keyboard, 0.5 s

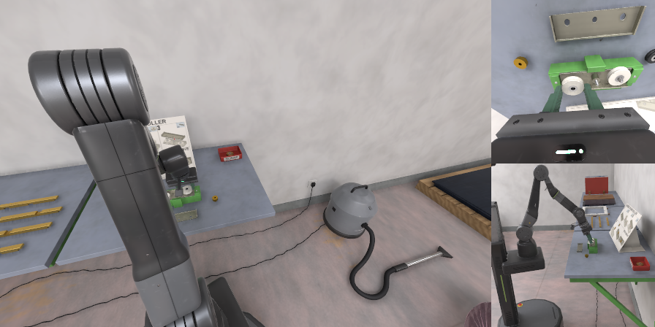R -253 560 568, -10 93 35, -96 0 -27, 43. Base. Camera 1503, 0 60 80, 100 0 0

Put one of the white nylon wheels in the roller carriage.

> a1 f17 x10
